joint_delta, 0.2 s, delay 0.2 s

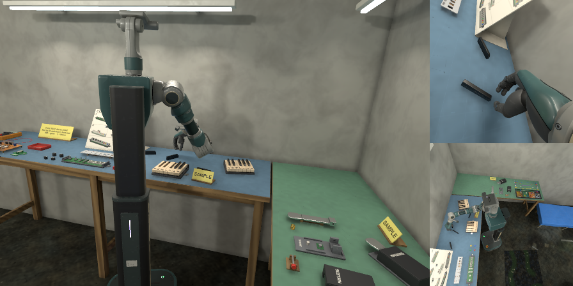R joints 17 28 -10 94 48 -73 -30, 548 -191 66, 0 0 -100, 76 65 0, 21, tips 15 29 124, 24 65 126, 6 64 125, -10 41 66, -21 39 60. Torso joints 831. Base. Camera -1089 -217 590, 95 -13 -28, -12 -99 5

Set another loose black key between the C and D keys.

R497495497485495518491501i500499500m500500500l500500500 B500500500
